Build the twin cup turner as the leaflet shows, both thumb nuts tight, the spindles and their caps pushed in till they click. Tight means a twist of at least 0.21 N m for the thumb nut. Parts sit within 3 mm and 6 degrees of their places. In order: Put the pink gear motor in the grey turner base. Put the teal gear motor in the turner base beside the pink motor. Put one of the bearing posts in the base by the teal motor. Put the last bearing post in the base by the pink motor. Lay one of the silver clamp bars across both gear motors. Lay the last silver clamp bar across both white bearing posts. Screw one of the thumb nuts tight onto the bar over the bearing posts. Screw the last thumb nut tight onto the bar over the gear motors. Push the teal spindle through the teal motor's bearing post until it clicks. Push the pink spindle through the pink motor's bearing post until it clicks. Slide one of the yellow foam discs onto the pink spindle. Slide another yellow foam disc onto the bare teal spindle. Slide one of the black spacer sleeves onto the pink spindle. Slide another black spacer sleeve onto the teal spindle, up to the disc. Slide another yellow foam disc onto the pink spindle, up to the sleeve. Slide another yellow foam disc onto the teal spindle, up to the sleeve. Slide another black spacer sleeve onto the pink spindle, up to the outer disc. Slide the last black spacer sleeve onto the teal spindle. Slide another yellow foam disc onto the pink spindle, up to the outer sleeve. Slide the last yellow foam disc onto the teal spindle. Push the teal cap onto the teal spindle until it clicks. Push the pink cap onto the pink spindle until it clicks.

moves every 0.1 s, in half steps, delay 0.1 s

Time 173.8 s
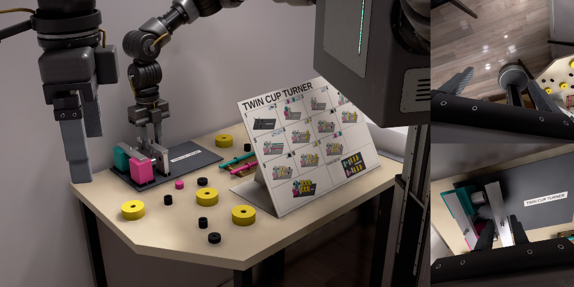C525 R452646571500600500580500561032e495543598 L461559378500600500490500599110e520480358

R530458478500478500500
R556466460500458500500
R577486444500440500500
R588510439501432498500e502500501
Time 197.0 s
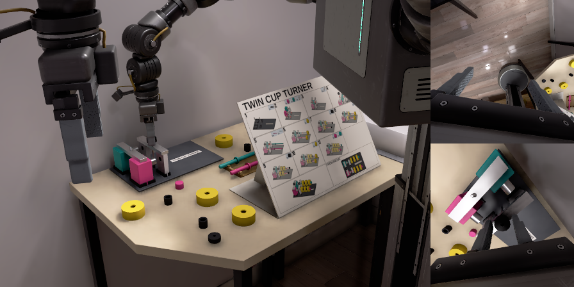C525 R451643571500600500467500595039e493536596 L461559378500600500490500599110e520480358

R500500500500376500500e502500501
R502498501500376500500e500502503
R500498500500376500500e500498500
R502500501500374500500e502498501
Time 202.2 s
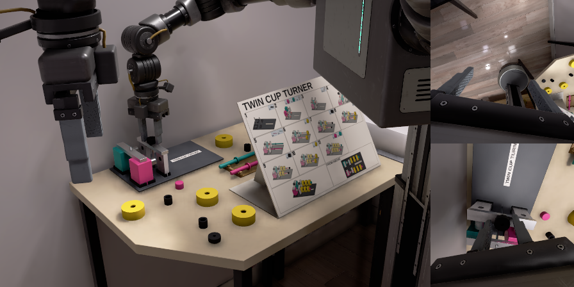C525 R451643571500600500596500472039e497546600 L461559378500600500490500599110e520480358

R500500500500374500500
R500500500502374501500
R500498500502376501500
R501500498500376500500
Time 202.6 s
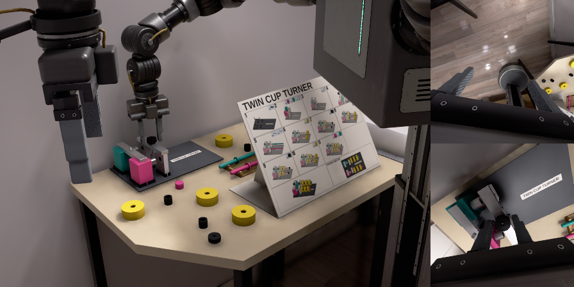C525 R451643571500600501583500555039e496543599 L461559378500600500490500599110e520480358

R500500500500376500500e494476495
R500500500500376500500
R500498500500376500500
R500498500500376500500
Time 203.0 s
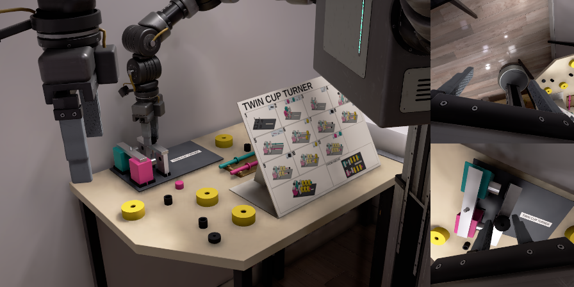C525 R451643571500600500512500599039e494539598 L461559378500600500490500599110e520480358

R500500500500374500500
R500500500500374500500
R501500498500376500500
R500498500500376500500e500496500
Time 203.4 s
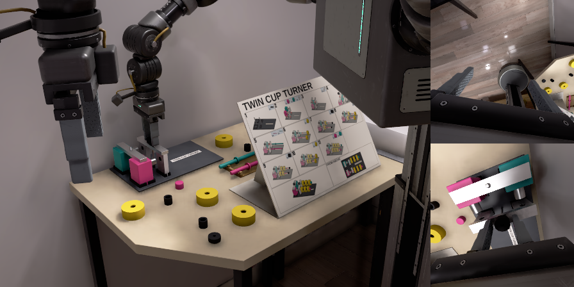C525 R451643571499600500432499573039e493535596 L461559378500600500490500599110e520480358

R502500501500374500500
R502500501500374500500e506504505
R500500500500374500500
R500500500500382500500
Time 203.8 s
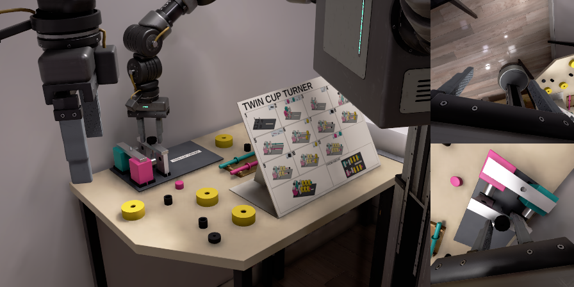C525 R451643571499600500400499494039e493536597 L461559378500600500490500599110e520481358

R498498499500424500500
R500498500500468500500
hold
hold
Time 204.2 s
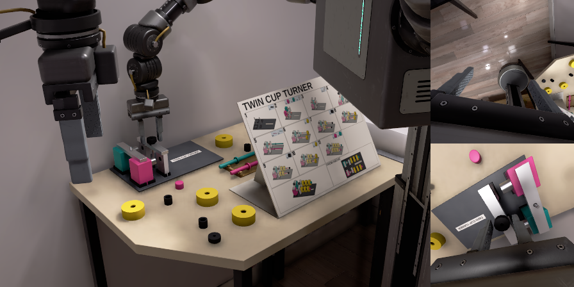C525 R451643571499600500408499461039e493534596 L461559378500600500490500599110e520481358

R500500500
R500500500500526500461
R500500500500574500500
R500500500500610500500
R500500500500626500500
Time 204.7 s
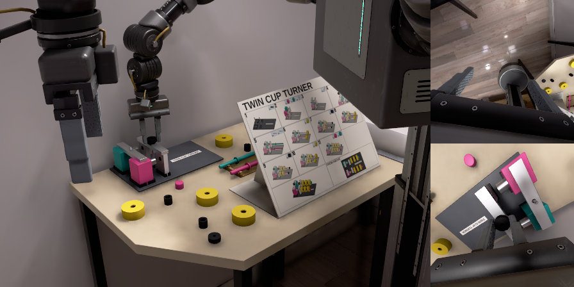C525 R451643571500600500400500492028e494536597 L461559378500600500490500599110e520481358

R500500500500628500500
R500500500500626500500
R500500500500624500500
R500500500500626500500
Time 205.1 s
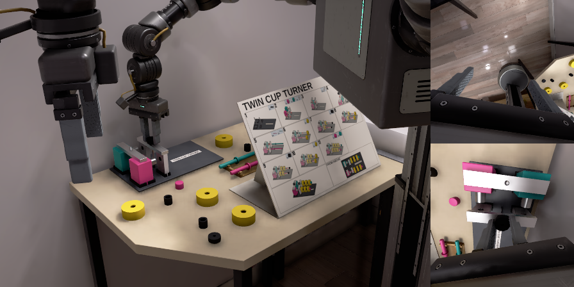C525 R451643571500600500430500572027e495541599 L461559378500600500490500599110e520481358

R500500500500626500500
R500500500500628500500e508514503
R500500500500628500500
R500500500500626500500
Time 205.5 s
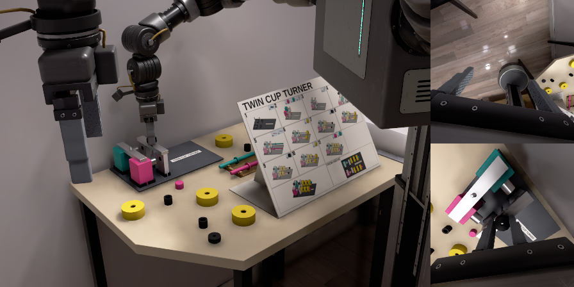C525 R451643571500600500511500599027e497544599 L461559378500600500490500599110e520480358

R500500500500626500500
R500500500500626500500
R500500500500626500500
R500500500500626500500e502510501
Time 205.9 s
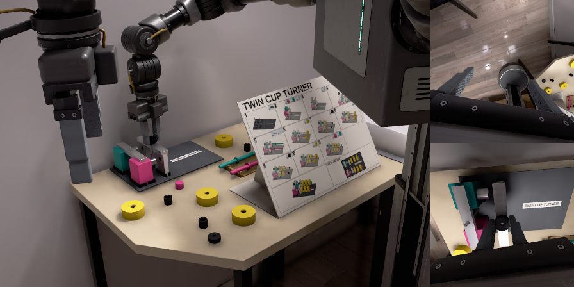C525 R451643571500600500583500555027e498549600 L461559378500600500490500599110e520480358

R500500500500626500500
R500500500500626500500
R500500500500626500500
R500500500500628500500e501510498
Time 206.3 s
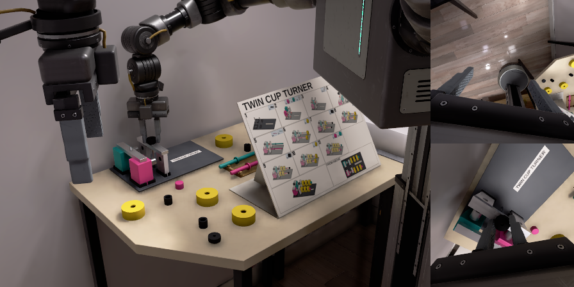C525 R451643571500600500596500471027e499551600 L461559378500600500490500599110e520480358

R500500500500628500500e497498498
R500500500500628500500
R500500500500626500500e500500500
R500500500500626500500
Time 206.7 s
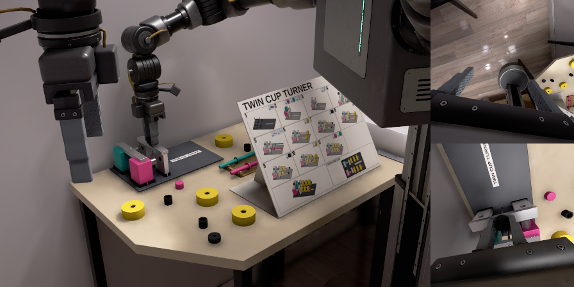C525 R451643571500600500539500408027e499552600 L461559378500600500490500599110e520480358

R500500500500628500500
R500500500500632500500e503512500
R500500500500606500500
R500500500500558500500
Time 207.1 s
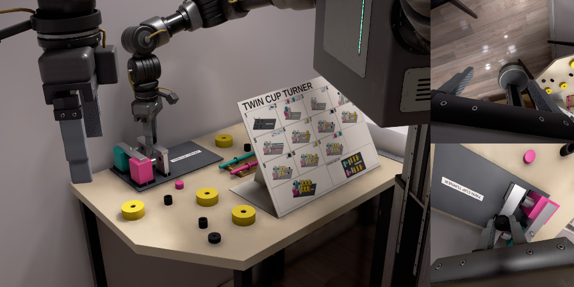C525 R451643571500600500456500410030e500553600 L461559378500600500490500599110e520480358

R501500498500520500500
hold
hold
R500500500500494500510
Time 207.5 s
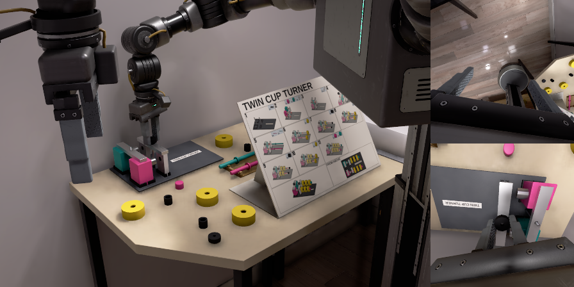C525 R451643571500600500443500418028e500554600 L461559378500600500490500599110e520480358

R500500500500480500500
R500500500500442500500
R498498499500406500500
R500498500500386500500
